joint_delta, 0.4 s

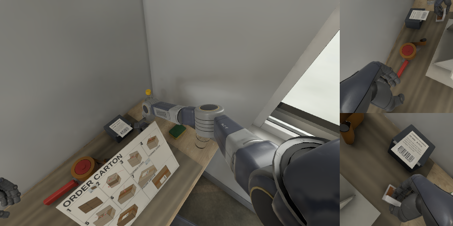R joints 4 60 -88 27 86 -51 -20, 570 -58 52, -35 -16 -92, 68 63 -37, 13, tips 15 33 124, 21 59 126, 4 61 125, -13 56 122, -28 57 110. L joints 97 96 -103 110 95 -60 10, 332 385 289, -38 -9 -92, -92 7 37, 25, tips 15 -27 124, 21 -66 125, 4 -66 125, -13 -67 121, -28 -69 109. Torso joints 741. Base. Head -20 50. Camera 106 -24 798, 60 -22 -77, -34 -94 0

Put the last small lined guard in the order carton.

R500499503494501499493488t500509498i500493498m500498499r501498499l500500500 L500500500500500500500499t500501500r500500501l500500500 B500500500 E499500
